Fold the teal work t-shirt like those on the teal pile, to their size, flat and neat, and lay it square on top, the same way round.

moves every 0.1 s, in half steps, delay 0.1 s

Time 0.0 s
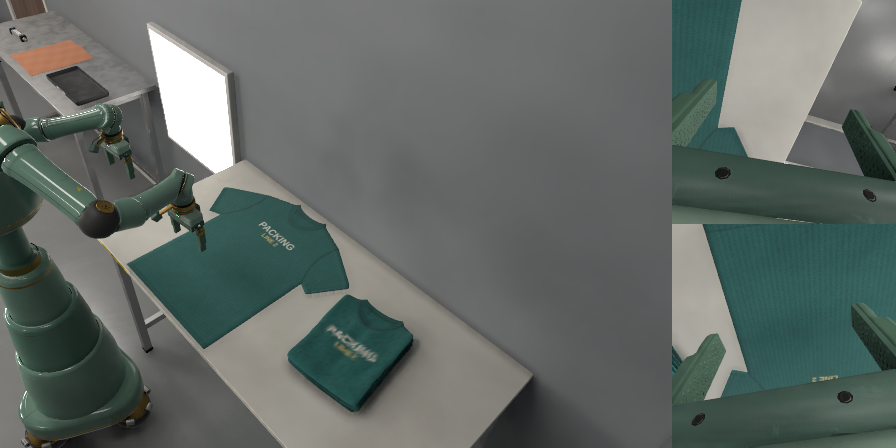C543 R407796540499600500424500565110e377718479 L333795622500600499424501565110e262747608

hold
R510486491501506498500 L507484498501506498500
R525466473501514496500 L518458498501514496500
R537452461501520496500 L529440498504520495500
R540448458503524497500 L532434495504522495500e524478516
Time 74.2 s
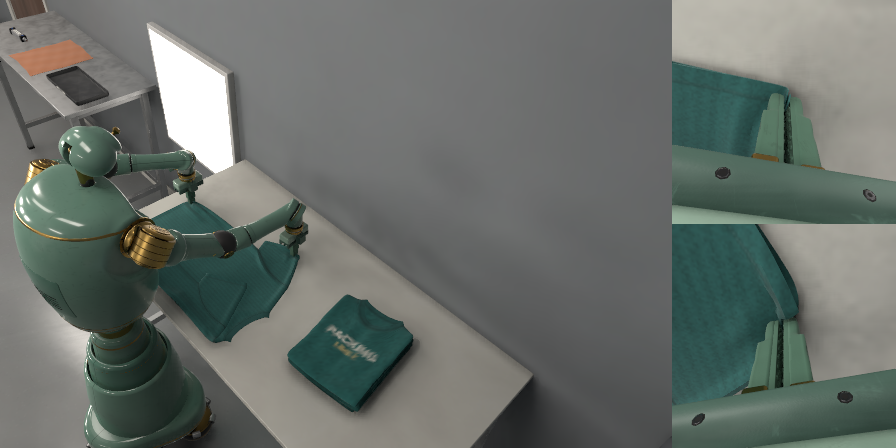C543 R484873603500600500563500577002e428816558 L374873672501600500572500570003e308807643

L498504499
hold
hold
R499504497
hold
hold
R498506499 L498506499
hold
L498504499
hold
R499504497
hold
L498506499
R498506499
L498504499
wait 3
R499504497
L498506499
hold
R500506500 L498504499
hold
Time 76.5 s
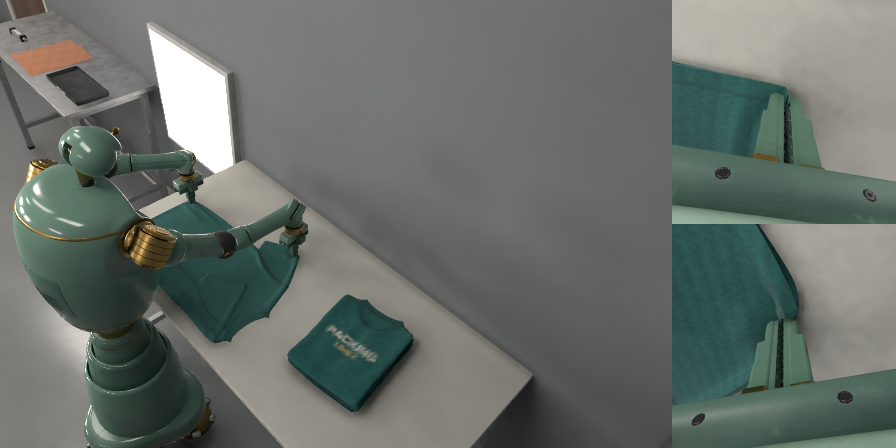C543 R484873603500600500563500577002e428816558 L374873672501600500572500570003e308807643

hold
L498506499
R498504499
hold
L498504499
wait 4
R501506498 L498506499
hold
hold
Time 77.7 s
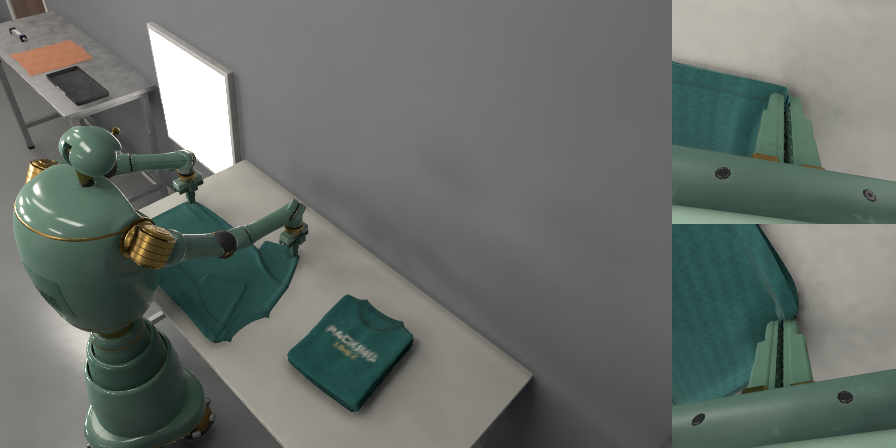C543 R484873603500600500563500577002e428816558 L374873672501600500572499570003e308807643

R498504499 L498504499
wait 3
R501504498e509506488
Re518510477
Re524510471
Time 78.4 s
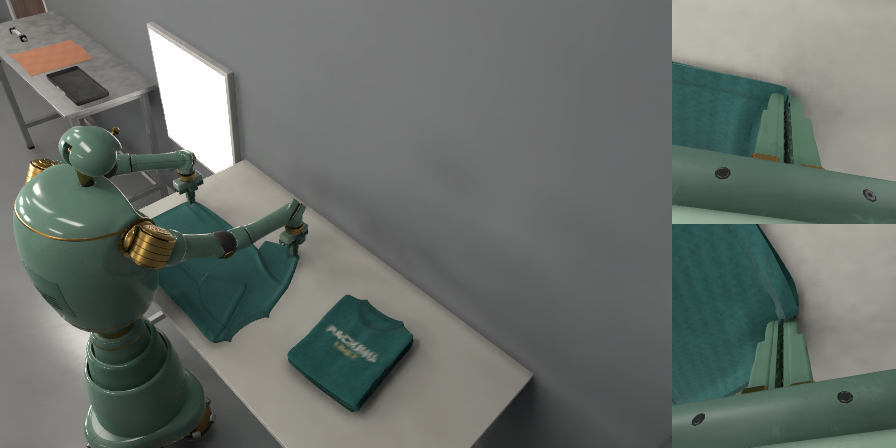C543 R484873603500600500563500577002e428817557 L374873672501600500572500570003e308807643

Re526506472
Re526504472
Re528502472
R499496497503500499500 L498502499503500499500
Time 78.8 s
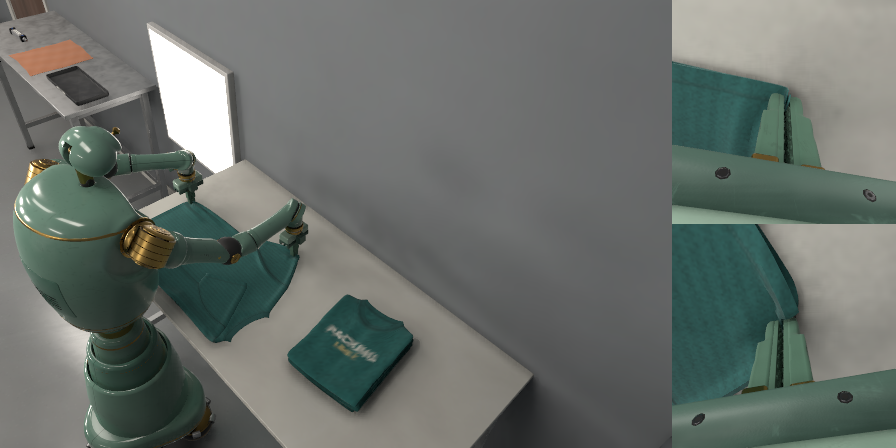C543 R484873603500600500563500577002e433818552 L374873672501600500572500570003e308807643

R500482496504500495500e502516479 L496496499504500495500
R495464496507500492500 L496488499507500492500
R492452493510500491500 L496480499510500491500
R488442491513500488500 L495474496513500488500
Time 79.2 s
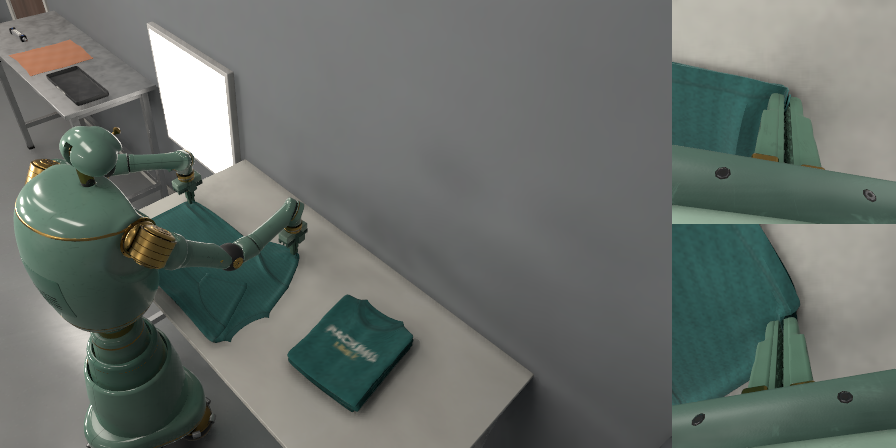C543 R483870603503600502563496577002e434821547 L374872672503600503572496570003e305807644

R486436486514500486500 L494472493514500486500
R480430479514500486500 L493472491515500484500
R475428475514500486500 L491470490515500484500
R470430471512500485500e455526495 L489470489515500484500
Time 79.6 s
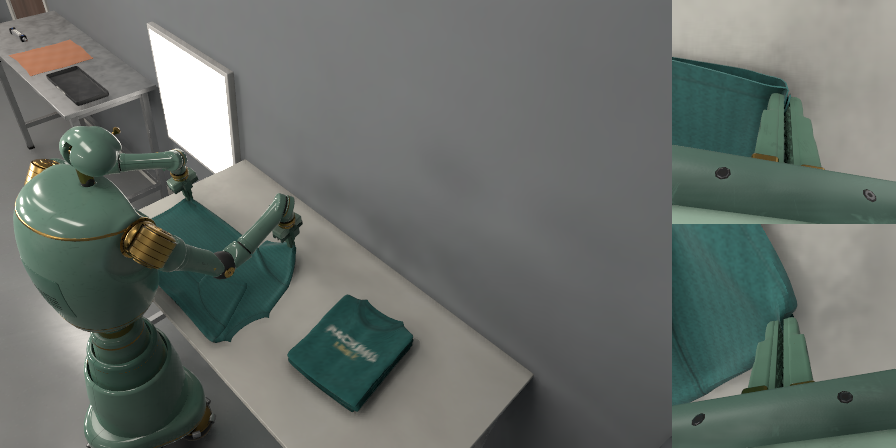C543 R480857600513598513562482576002e427828545 L373867671513598513571482569003e296807645

R466434467512500485500 L487472489515500484500
R464438465512500485500 L485476488512500485500
R463444462511500487500 L486478486511502487500
R463452464508500490500 L486480486511502489500
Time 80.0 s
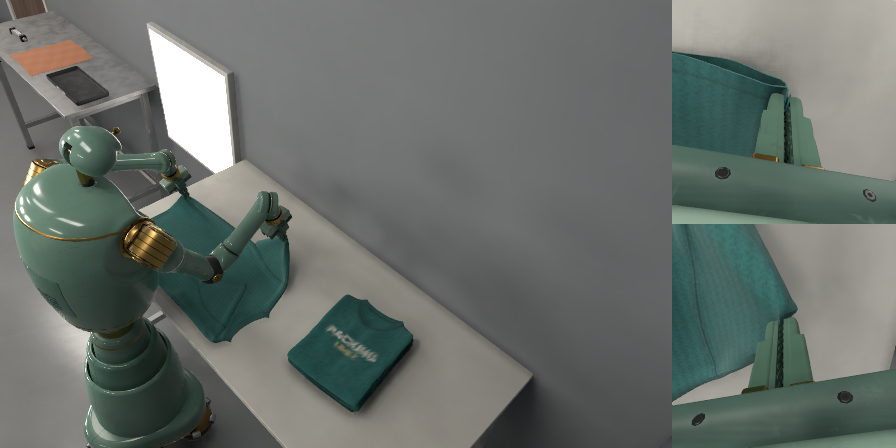C543 R474843594523595523559468574002e416833544 L370861669523595523568467566003e286807645

R466460467507500492500 L488482487508500490500
R470468471505502493500 L489486489507500494500
R476478473504502495500 L490490492506500496500
R485486483 L494496493
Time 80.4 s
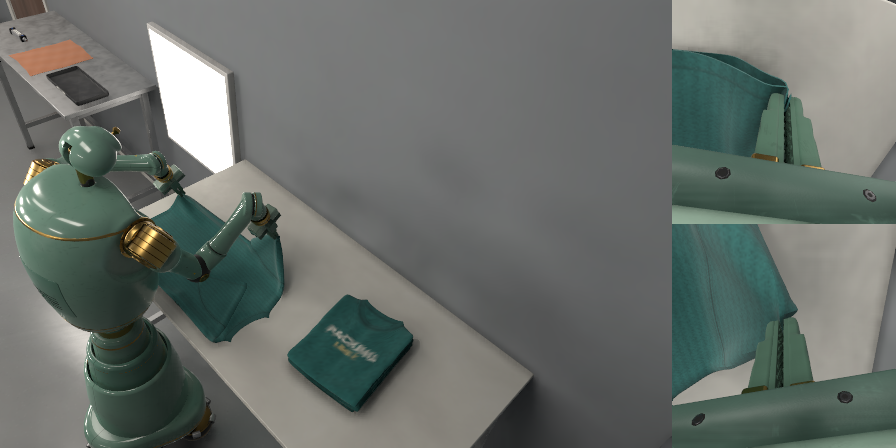C543 R467834587529591529557459571002e406834547 L368857666530591528565459563003e279806644

R492494493 L497498497501500498500
Re503502497
hold
hold
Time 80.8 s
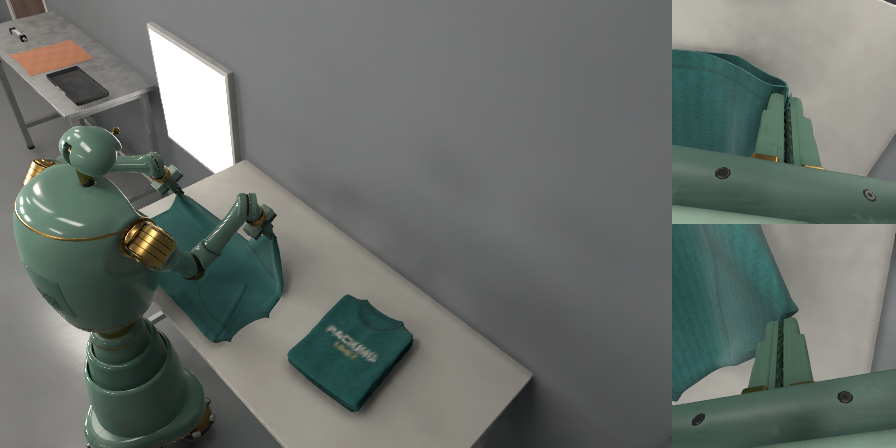C543 R465832585530591529557458571002e403834548 L367857665531590530565457563003e277806643

hold
hold
R500500500 L500500500
hold
Re505498481 Le501494496
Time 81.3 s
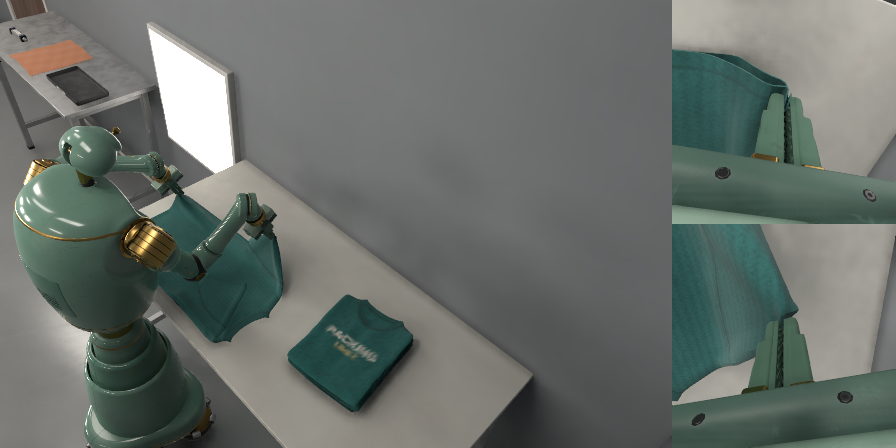C543 R465832585530591529557458571002e403834548 L367857665531590530565457563003e277806643

Re508496469 L500500500e500488494
Re511494461 Le501486492
R501502498e512494459 L499502497e502486490
Re513490456 Le502484490
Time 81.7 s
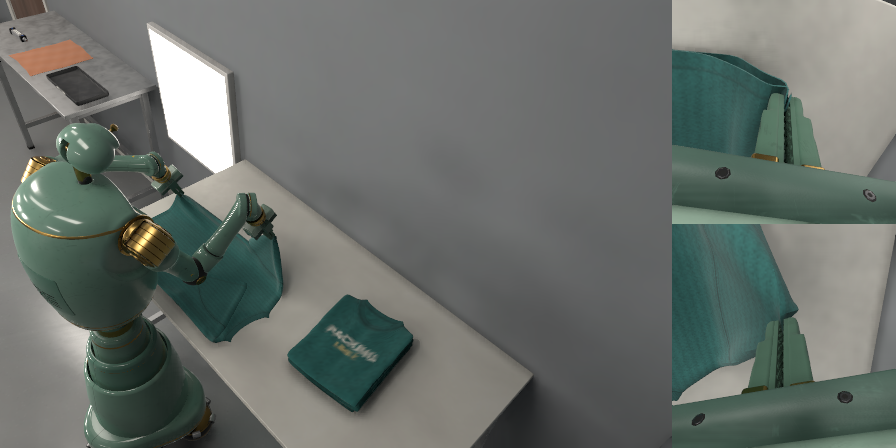C543 R465832585530591529557458571002e405834543 L367857666531590530565457563003e278804642

Re514486452 Le502482488
Re513480449 Le503478486
Re512476447 Le504476484
Re512472447 Le506474485
